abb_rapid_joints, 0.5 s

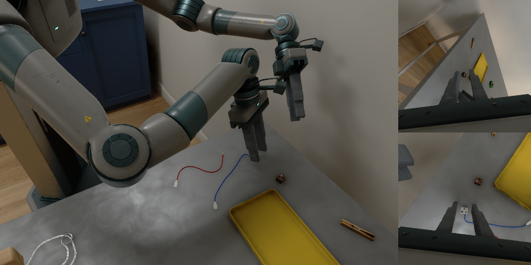R joints 58 33 -60 97 -138 100 80, 704 -249 30, 32 -20 -93, -51 -86 1, 38. L joints 65 -3 -46 46 -98 62 -149, 800 -184 118, 14 -81 -57, 0 -58 82, 26. Torso joints 679. Camera 549 -760 583, -2 72 -70, 100 6 4
T_ROB_R: MoveAbsJ [58.2,32.7,-60.1,96.7,-138.2,100.5,79.8], vmax, fine, tool0;
T_ROB_R: g_MoveTo 37.8;
T_ROB_L: MoveAbsJ [65.0,-2.8,-45.5,46.3,-98.3,62.4,-149.0], vmax, fine, tool0;
T_ROB_L: g_MoveTo 25.9;
Set_torso [679.0];

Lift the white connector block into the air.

T_ROB_R: MoveAbsJ [57.9,32.9,-61.3,95.5,-138.4,98.5,79.8], vmax, fine, tool0;
T_ROB_R: g_MoveTo 0.0;
